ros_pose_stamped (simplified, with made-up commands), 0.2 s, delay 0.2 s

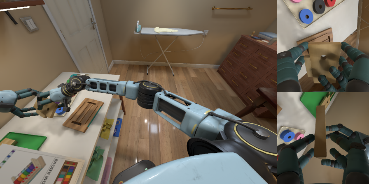R 548 267 988, 15 89 -44, -34 46 82, 31, tips 19 -24 131, 19 24 131, -19 24 131, -19 -24 131. L 577 309 987, 34 -47 -82, 49 -66 58, 64, tips 19 43 132, 19 -37 132, -19 -49 132, -19 44 132. Base. Camera 127 -30 1362, 61 -28 -74, -41 -91 0
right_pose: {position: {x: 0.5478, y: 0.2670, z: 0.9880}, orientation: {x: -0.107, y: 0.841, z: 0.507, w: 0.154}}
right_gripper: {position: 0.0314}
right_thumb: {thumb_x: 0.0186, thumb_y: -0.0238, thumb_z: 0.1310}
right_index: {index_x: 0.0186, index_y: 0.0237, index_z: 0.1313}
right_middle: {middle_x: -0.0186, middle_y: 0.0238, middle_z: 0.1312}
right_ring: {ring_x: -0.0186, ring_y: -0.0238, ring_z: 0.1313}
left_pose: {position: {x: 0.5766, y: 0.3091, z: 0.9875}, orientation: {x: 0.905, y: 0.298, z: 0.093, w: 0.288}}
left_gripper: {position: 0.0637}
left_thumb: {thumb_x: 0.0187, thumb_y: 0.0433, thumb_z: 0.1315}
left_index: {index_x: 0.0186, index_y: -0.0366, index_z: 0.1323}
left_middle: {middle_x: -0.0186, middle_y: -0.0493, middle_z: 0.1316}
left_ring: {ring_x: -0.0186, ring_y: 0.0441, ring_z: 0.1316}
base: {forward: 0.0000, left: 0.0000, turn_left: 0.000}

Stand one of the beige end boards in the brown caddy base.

right_pose: {position: {x: 0.5478, y: 0.2670, z: 0.9881}, orientation: {x: -0.107, y: 0.841, z: 0.507, w: 0.154}}
right_gripper: {position: 0.0002}
right_thumb: {thumb_x: 0.0186, thumb_y: -0.0069, thumb_z: 0.1272}
right_index: {index_x: 0.0186, index_y: 0.0020, index_z: 0.1255}
right_middle: {middle_x: -0.0186, middle_y: 0.0020, middle_z: 0.1255}
right_ring: {ring_x: -0.0186, ring_y: -0.0020, ring_z: 0.1255}
left_pose: {position: {x: 0.5764, y: 0.3089, z: 0.9879}, orientation: {x: 0.905, y: 0.298, z: 0.092, w: 0.288}}
left_gripper: {position: 0.0486}
left_thumb: {thumb_x: 0.0186, thumb_y: 0.0365, thumb_z: 0.1316}
left_index: {index_x: 0.0186, index_y: -0.0300, index_z: 0.1312}
left_middle: {middle_x: -0.0186, middle_y: -0.0265, middle_z: 0.1316}
left_ring: {ring_x: -0.0186, ring_y: 0.0292, ring_z: 0.1308}
